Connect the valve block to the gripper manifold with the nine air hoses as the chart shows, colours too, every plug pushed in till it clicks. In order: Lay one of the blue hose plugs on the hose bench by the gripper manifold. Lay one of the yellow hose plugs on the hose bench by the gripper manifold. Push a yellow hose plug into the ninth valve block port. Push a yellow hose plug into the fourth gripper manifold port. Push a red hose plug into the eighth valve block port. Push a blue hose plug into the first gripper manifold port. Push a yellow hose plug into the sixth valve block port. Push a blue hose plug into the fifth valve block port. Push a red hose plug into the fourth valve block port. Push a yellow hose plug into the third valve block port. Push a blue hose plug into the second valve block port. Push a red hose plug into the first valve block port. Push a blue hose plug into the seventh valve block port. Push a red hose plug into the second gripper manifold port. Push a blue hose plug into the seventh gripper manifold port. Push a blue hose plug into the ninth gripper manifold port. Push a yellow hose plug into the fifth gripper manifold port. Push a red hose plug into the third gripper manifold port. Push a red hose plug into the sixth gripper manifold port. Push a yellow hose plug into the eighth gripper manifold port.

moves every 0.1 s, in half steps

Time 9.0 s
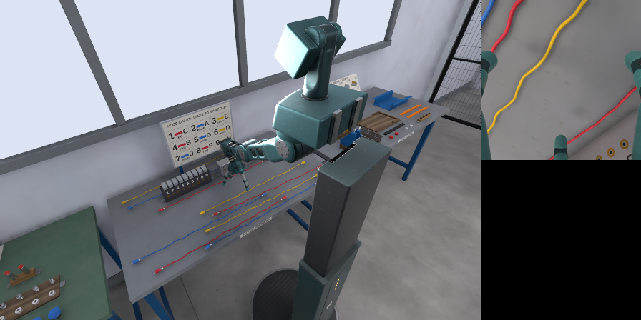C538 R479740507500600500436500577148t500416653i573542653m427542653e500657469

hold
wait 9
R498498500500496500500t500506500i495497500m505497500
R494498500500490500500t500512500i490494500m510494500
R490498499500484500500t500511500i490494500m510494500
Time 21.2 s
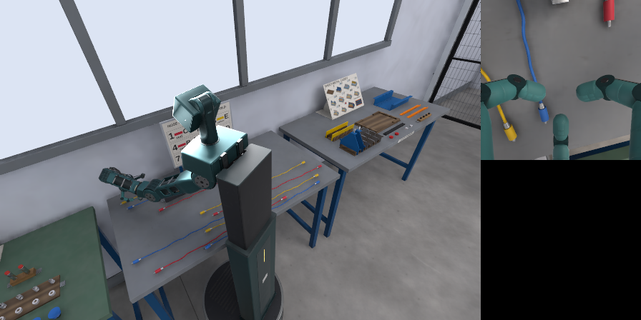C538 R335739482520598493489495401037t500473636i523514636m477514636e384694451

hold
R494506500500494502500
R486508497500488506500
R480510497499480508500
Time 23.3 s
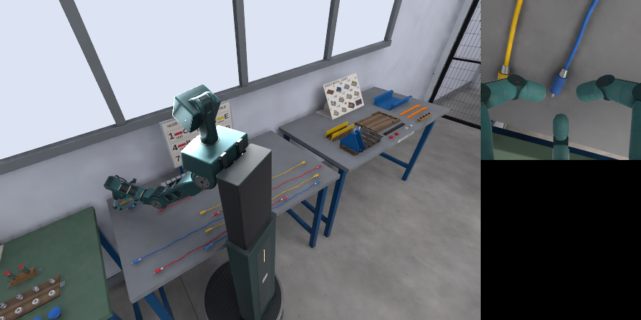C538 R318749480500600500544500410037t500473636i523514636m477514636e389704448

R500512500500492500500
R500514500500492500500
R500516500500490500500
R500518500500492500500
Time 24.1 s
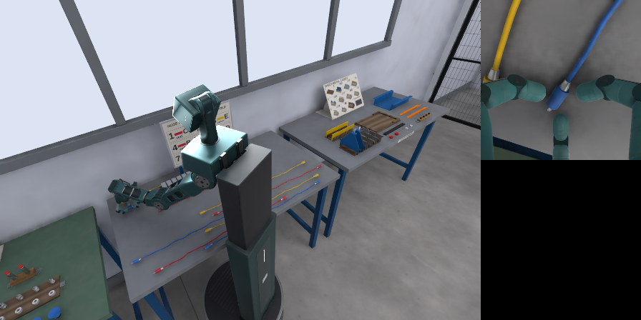C538 R318757480500600500553500416037t500473636i523514636m477514636e391706448

R500510500
R500506500
hold
hold
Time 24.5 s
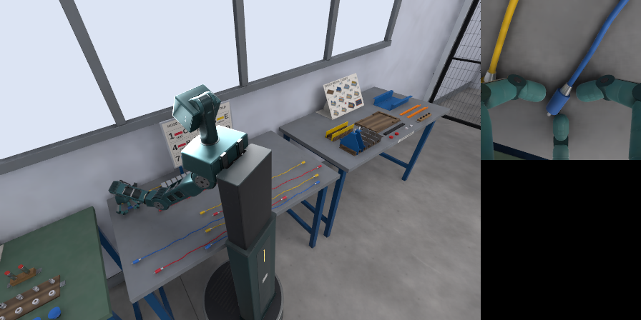C538 R318758480500600500554500416037t500473636i523514636m477514636e391706448

Rt500503500i498499500m502499500
Rt500505500i496498500m504498500
Rt500505500
Rt500504500i496498500m504498500
Ri496498500m504498500
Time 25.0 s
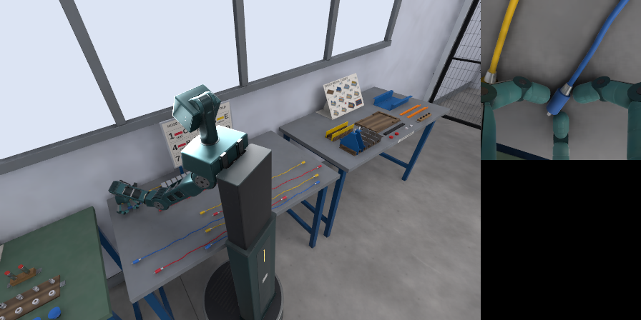C538 R318758480500600500554500416028t500479636i520511636m480511636e391706448

Rt500503500i496498500m504498500
Rt500503500i496498500m504498500
Rt500503500i496498500m504498500
Rt500499500i501500500m504498500
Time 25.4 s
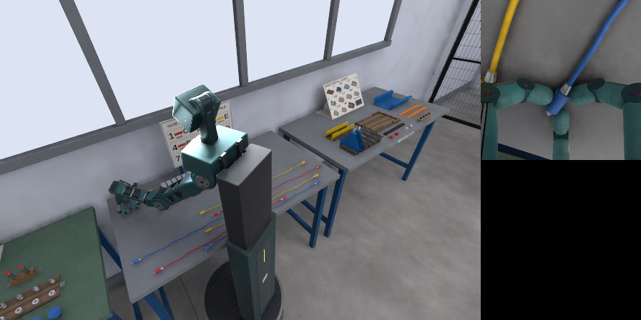C538 R318758480500600500554500416020t500481637i516509637m484509637e391706448

Rt500500499i498499499m502499499
Rt500503498i496497497m503498497
Rt500503498i496498498
Rm502499499
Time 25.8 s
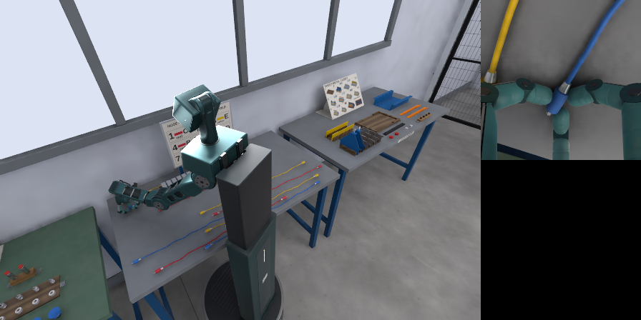C538 R318758480500600500554500416018t500481636i514508635m486508635e391706448

Rt500503499i499499500
hold
hold
R500498500
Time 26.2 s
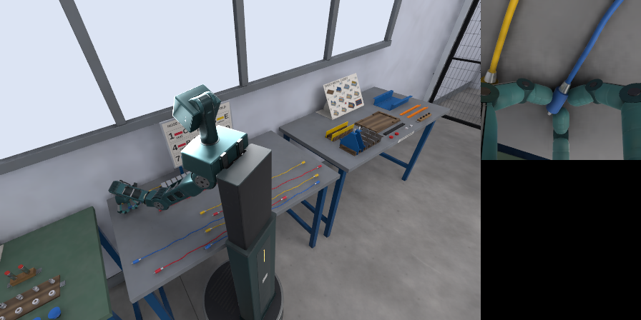C538 R318758480500600500554500416018t500481636i514508636m485508636e391706448

R500492500
R500486500
R502478500
R502472500
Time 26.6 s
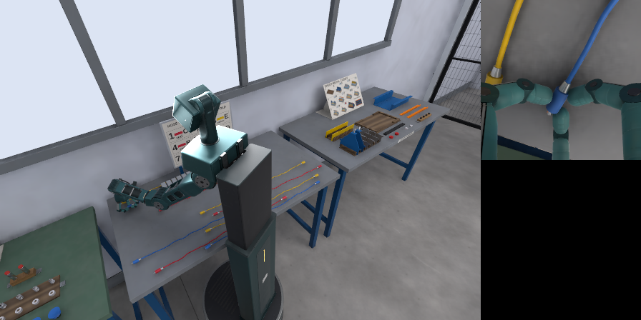C538 R318755480500600500554500416018t500481637i514508636m486508636e391706448

R500464502t500503498i499499499m501498498
R500460502i499498499m501498498
R500474500i500498499m501498499
Ri500499499m501498499
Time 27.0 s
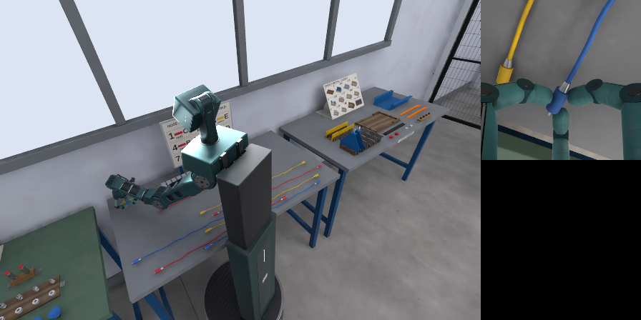C538 R318748480500600500554500416018t500481636i514508636m486508635e390705448

Ri500498499m501498499
Ri500498499m501498499
R500498500i500498500m501498499
R500482500500502502500i500498500m501498500
R500460500502502504500i500498500m501498500
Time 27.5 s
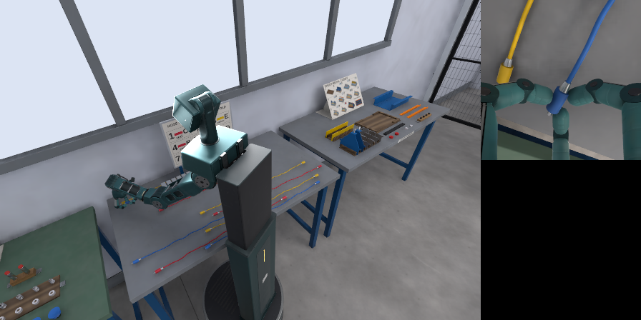C538 R318747480500600500554500416018t500481636i515508636m485508636e390705448

R498440498503504508500i500498499m501498499
R498426496505508514500i500498499m501498499
R498410496507514521500i500498500m501498499
R496402494506516525500i500498500m501498499
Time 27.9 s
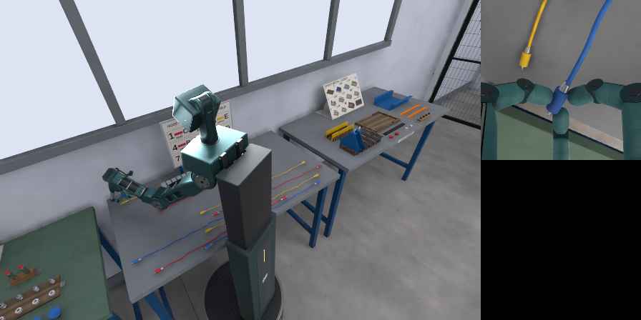C538 R317731480489599504548509413018t500481636i515508636m486508636e389705447

R496398494506516528500t500504498i499498500m501497499
R496400496506516530500i499497499m502497499
R496404496504518530500t500505497i498497498m502496498
R496406496504518530500i498497498m502496498
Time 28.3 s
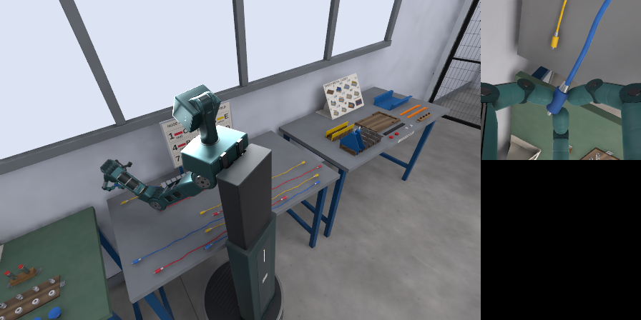C538 R316709479467594511533522408018t500482636i514508636m486508636e388703445

R496406494504516530500t500503498i499497499m501497499
R496406496502516532500i499497499m502497499
R498402496500518532500i500498500m501498500
R500402498498516530500i500498499m501498499
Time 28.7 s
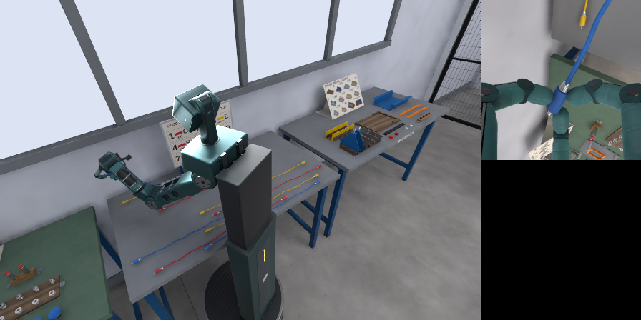C538 R315688478448583518514529405018t500481636i514508636m486508636e385699444

R502398498498516532500i500498499m501497499
R504396498498516532500i499498499m501497499
R504396498496514530500i499498499m501497499
R506396500494514530500i499498499m501497499
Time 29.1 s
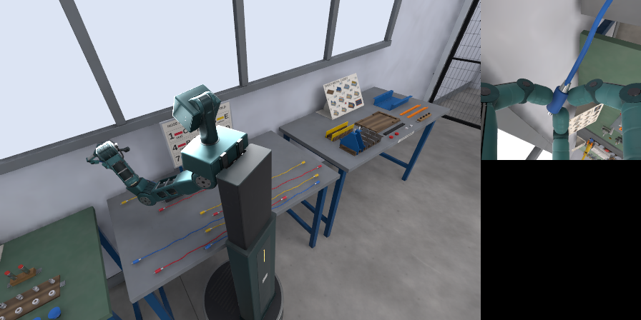C538 R315665478432569523496528404018t500481636i514508636m486508636e380690443

R506398502494514530500i500498499m501497498
R508396503494514530500i500498499m501497498
R508396503494512528500i500498499m501497499
R510398503492510528500i499498499m501498499
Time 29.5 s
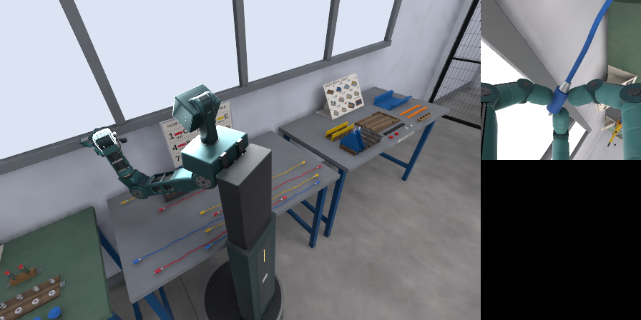C538 R316641478420554528481521404018t500481636i515508636m486508636e375678443

R510402503492510526500i499498499m501498499
R510404503494510526500i499498500m501497499
R508410501494508524500i499498500m501497499
R506416500494506522500i500498500m501497499
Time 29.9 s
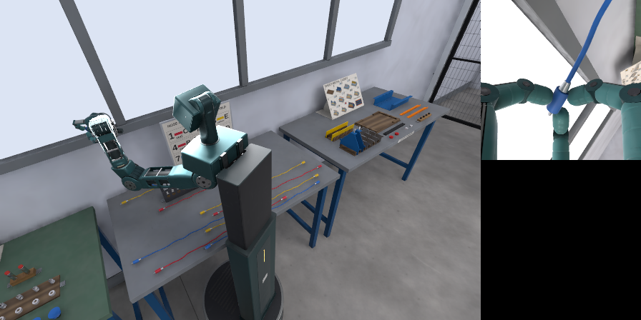C538 R318620479414540531471511405018t500481636i514508636m486508636e372665443

R504422500495504520500i499498499m501497499
R504428500497502520500i499498499m501497499
R502434498499502518500i499498499m501497499
R502438498499502516500i499498499m501497499
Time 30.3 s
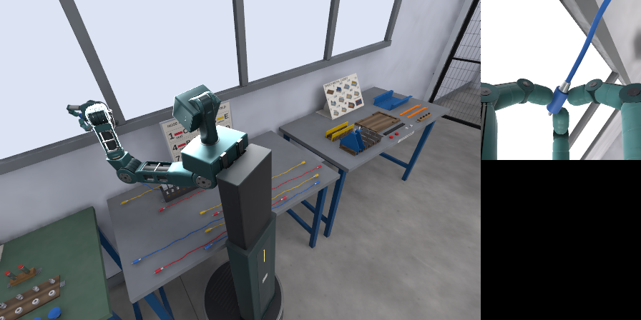C538 R319604479409528532468504405018t500481636i514508636m486508636e371654443

R500442496499500514500i499498499m501497499
R500446494499500512500i499498499m501497499
R498452494501500512500i500498499m501497499
R498454494501500510500i500498499m501497499
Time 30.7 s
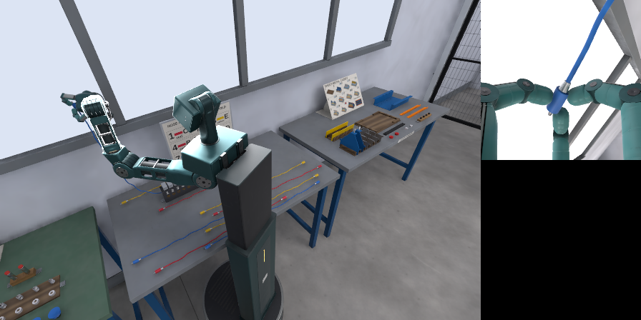C538 R319592478407519532467500406018t500481636i514508636m486508636e371647442

R499460492501498508500i500498499m501497499
R501462488503496508500i499498499m501497499
R503466484503496508500i499498499m501497499
R507468480501496508500i499498499m501497499
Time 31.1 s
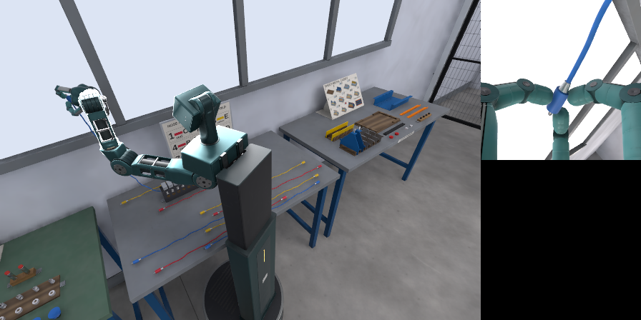C538 R318583475406513531469500405018t500481636i514508636m486508636e372642440

R510474477502496506500i499498499m501497499
R512476473502496506500i500498499m501497499
R516478471502496506500i500498499m501497499
R518482469502494504500i500498500m501497499
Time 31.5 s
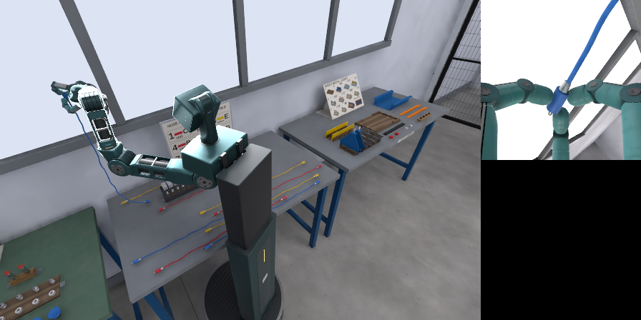C538 R321577469404508528472500404018t500481636i514508636m486508636e372639436

R518484467502494504500i499498500m501497499
R520484465502494504500i499498500m501497499
R525486462502492504500i499498499m501497499
R525488460500492504500i499498499m501497499
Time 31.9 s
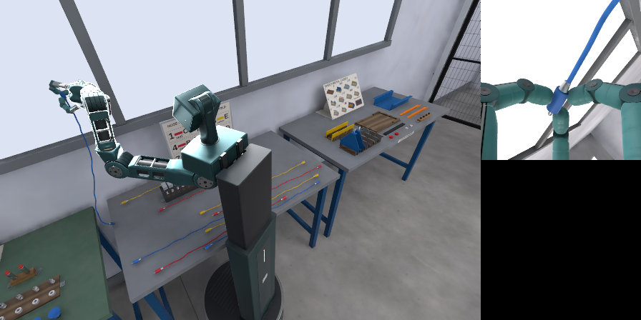C538 R326574461403505523477500403018t500481636i514508636m486508636e372637431

R525492460500494504500i499498499m501497499
R523494464502494502500i500498499m501497499
R520496469502494502500i500498499m501497499
R516496477500496502500i500498499m501497499
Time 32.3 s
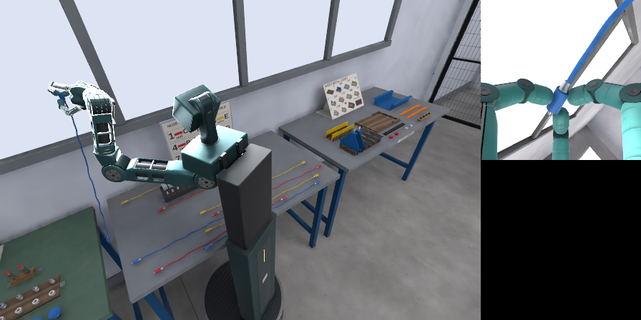C538 R331573453402502518482500402018t500481636i514508636m486508636e372636425

R507498488i499498499m501497499
Ri499498499m501497499
Ri499498500m501497499
Ri500498500m501497499
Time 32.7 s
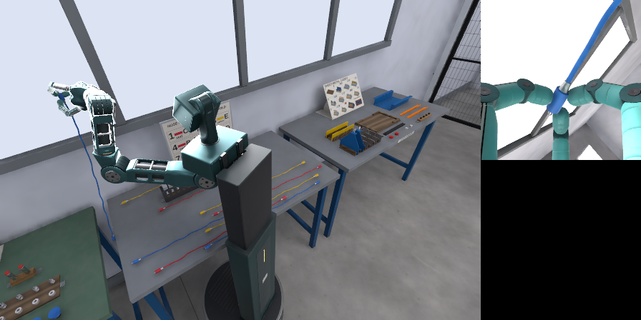C538 R331572452402502518482500402018t500482636i514508636m486508636e372636423

R502500500i500498499m501497499
Ri499498499m501497499 B496500498
Ri499498499m501497499 B485500490
Ri499498499m501497499 B470501476
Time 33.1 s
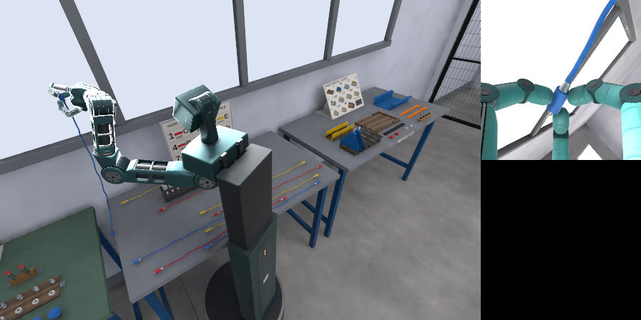C538 R332573451402502517483500401018t500482636i514508636m486508636e374636421

Ri500498499m501497499 B457502460
R518492495i500498499m501497499 B449503453
Ri500498499m501497499 B444504451
Ri499498500m501497499 B446504453
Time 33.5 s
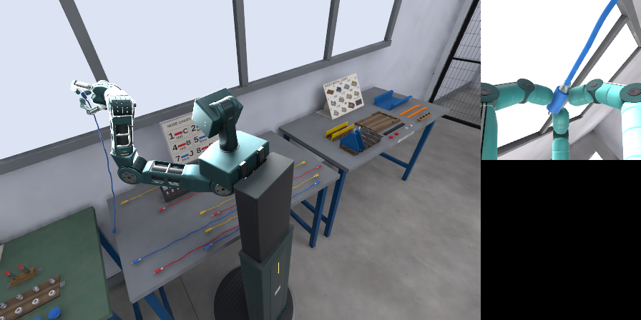C538 R356572453404502528472500404018t500482636i515508636m486508636e392636420

Ri499498500m502497499 B453503461
Ri499498500m502497499 B464503471
Ri499498499m501497499 B477502481
R492502505i500498499m501497498
